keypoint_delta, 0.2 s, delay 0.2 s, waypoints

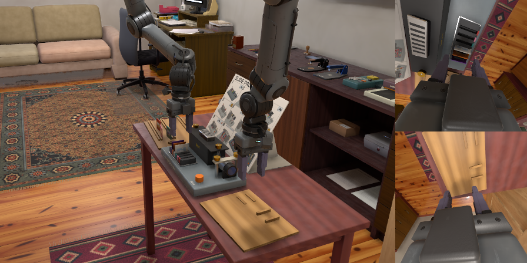R 157 546 996, 0 100 0, 92 0 39, 50. L -57 575 1371, -1 100 0, -86 -1 -51, 56. Base. Camera 718, 0 39 92, 100 -1 0

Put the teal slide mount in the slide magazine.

R500500499500500501500500502 L488478542514501484485501519 B500500500
